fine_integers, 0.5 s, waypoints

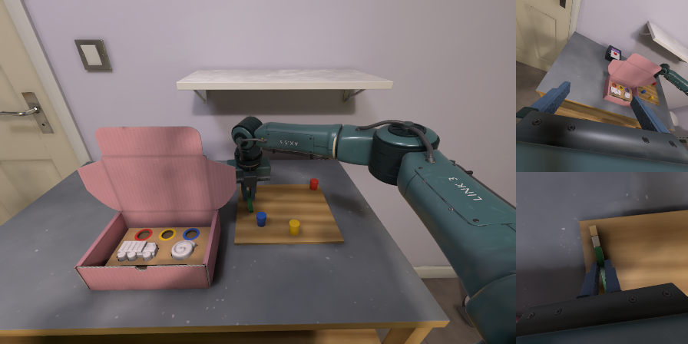R 607 -192 26, 17 -4 -99, -21 -98 0, 12. L 348 366 339, 75 -40 -53, -32 -92 24, 110. Base. Head -21 31. Camera 113 -32 416, 80 -31 -51, -36 -93 0
60715,-19215,2634,30935,-3202,2648,1166,34779,36596,33865,24541,-2523,12711,11000,0,0,0,-3658,5399

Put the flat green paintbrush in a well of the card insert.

58533,-19935,5276,31013,-2653,2650,828,34776,36594,33863,24539,-2524,12707,11000,0,5,0,-3643,5401
